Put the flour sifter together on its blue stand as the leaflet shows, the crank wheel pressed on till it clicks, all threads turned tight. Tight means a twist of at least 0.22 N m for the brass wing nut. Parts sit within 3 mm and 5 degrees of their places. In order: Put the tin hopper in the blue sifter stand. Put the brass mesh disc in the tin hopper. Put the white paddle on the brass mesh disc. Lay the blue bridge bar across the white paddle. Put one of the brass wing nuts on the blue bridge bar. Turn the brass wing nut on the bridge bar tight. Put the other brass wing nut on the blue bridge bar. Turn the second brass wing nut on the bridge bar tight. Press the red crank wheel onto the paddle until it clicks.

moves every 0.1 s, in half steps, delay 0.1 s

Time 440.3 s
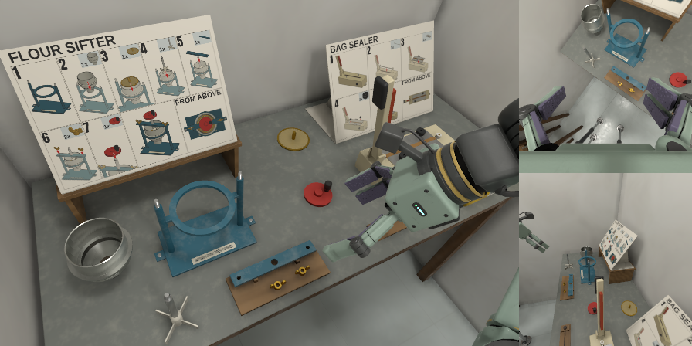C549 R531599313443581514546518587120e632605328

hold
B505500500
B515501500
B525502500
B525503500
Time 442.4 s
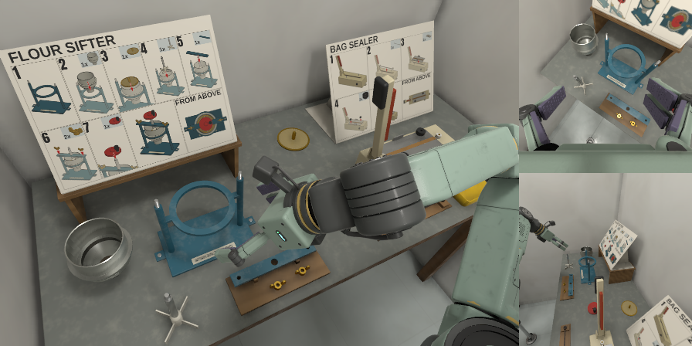C549 R494616321443575534552501585120e607596341

R400554501507506509500e383524539
R398556503507506511500e387530530
R402554504507508511500e400524521
R400556507507508511500e405516510
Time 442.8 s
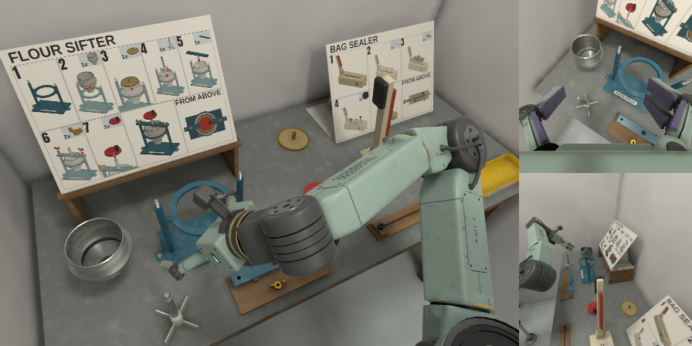C549 R473627321441570540556500583120e583601351

R403554510507506511500e418506501
R403556510507506511500
R403556510507506509500
R401556511507506509500
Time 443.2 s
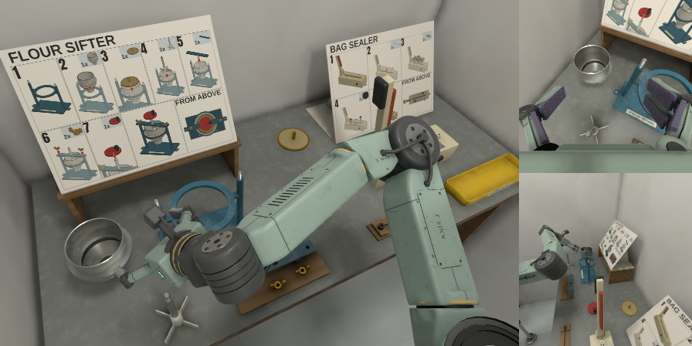C549 R453639323438564546560500580120e564603352

R405554512505506510500
R421546514505504510500
R439538515
R461528514502500504500
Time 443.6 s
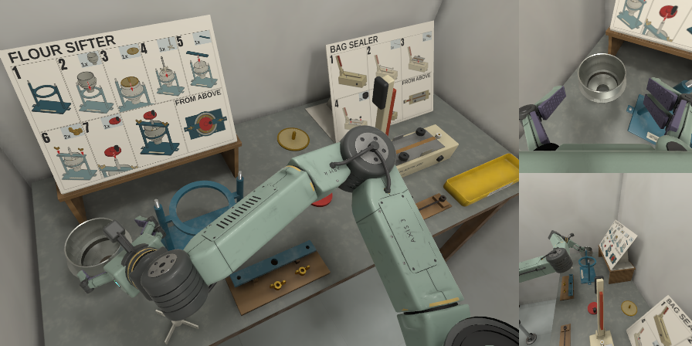C549 R435649326437558551563500578120e547608350

R477518511
R491508507
hold
hold
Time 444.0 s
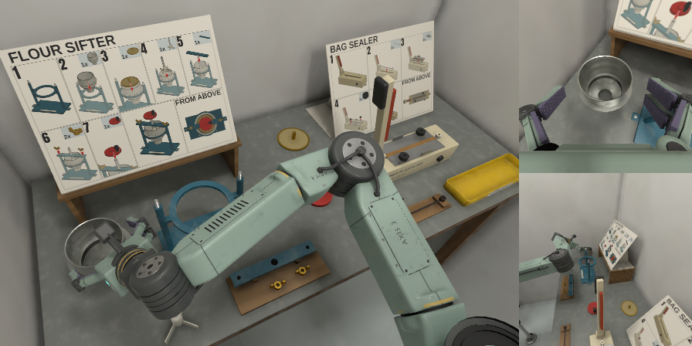C549 R431652328436557552563500578120e543611350

hold
R492508505
R485516512
R476524519
R470528521
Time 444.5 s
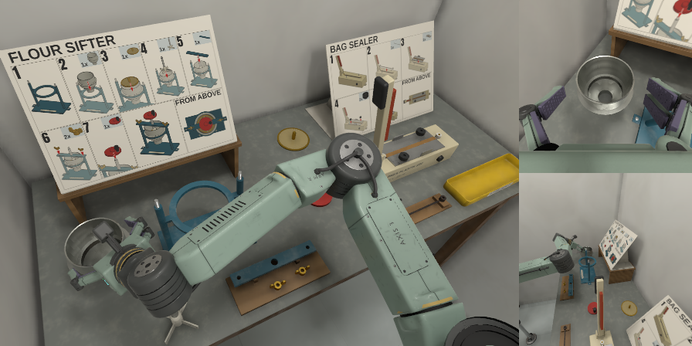C549 R429654330436557552563500578120e542612350

R468530524
R469530525
R472524523
R478520518
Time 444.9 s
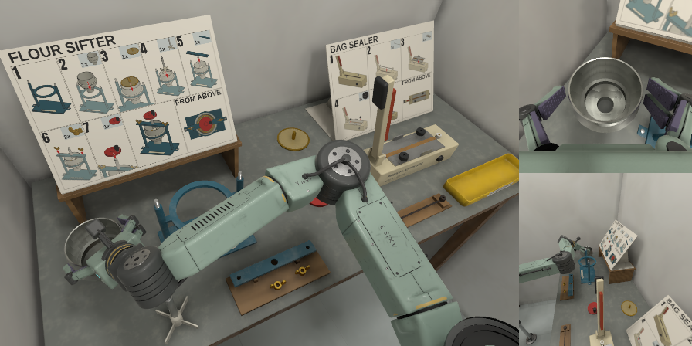C549 R422660335436557552563500578120e539617350

R487512511
R493506507500500500479
R496502502
R496502502
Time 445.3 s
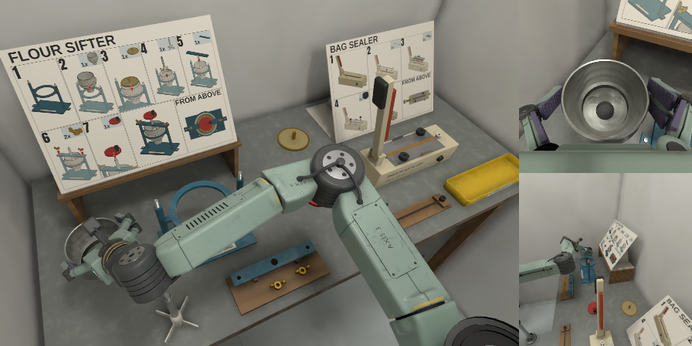C549 R419663337436557552563500578119e537619349

R498502500
hold
hold
hold
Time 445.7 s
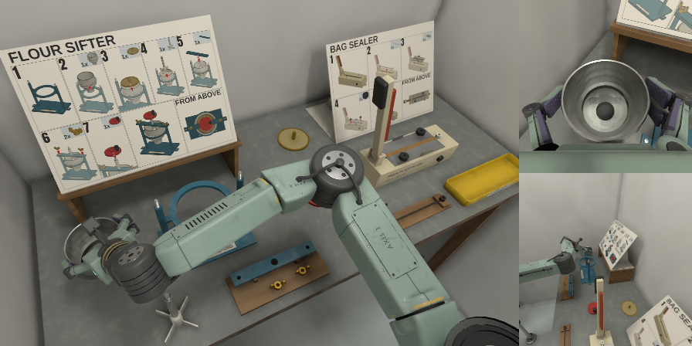C549 R419663337436557552563500578114e537619349

hold
R500488500
R502472500500502500500
R515450494500504500500e508468495
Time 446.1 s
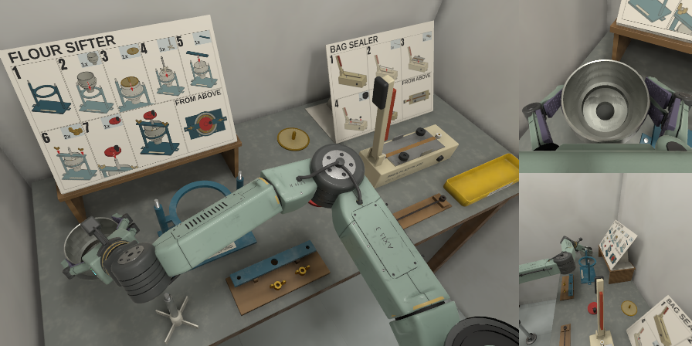C549 R419662337436557552563500578113e537619349

R533436484500506500500e515456494
R554432474500512500500e522452496
R569434468500516500500e521452494
R577434466500516500500e521458494
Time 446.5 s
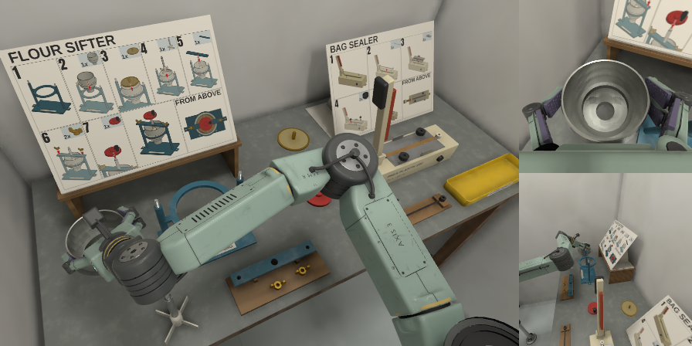C549 R428649333440557555568500574113e540611348

R579434465500518500500e514484500
R579436465500518500500e508490499
R581436463500518500500e509474493
R579436467502518498500
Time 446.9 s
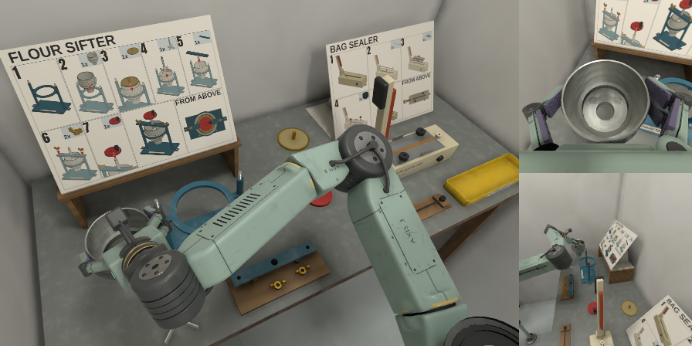C549 R444636326446557562576501565113e544606348

R580436473502518498500
R580452497500518500500e537458492
R583468521500520500500e557468502
R591484541500520500500e572486512
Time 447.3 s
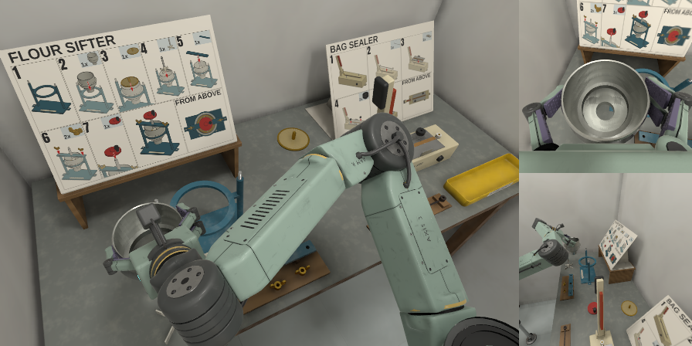C549 R460624322454557568583500556113e549597346

R594494550500518498500
R586502551500516498500
R575502544500514498500
R550502533500510500500
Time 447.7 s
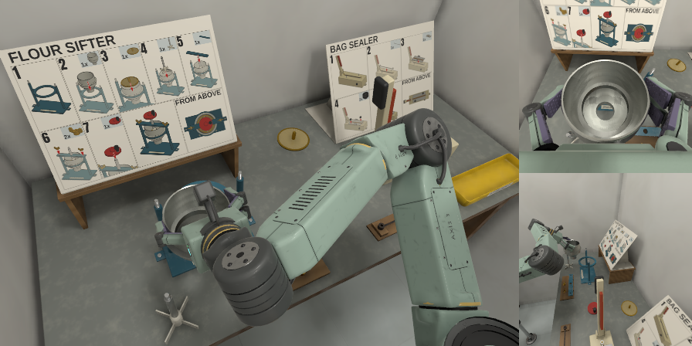C549 R479623332462557573589500546113e565597349

R529500523
hold
R502500504
hold
